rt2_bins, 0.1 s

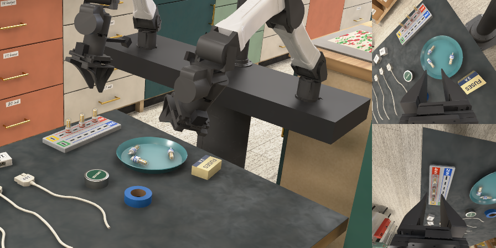R 475 -116 116, 25 -3 -97, 1 100 -3, 32. L 518 167 130, 6 -51 -86, -84 44 -32, 34. Camera 1528 945 697, -74 -53 -41, -61 79 8

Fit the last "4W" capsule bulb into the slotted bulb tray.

0 128 128 129 128 128 128 147 128 128 128 128 128 128 139
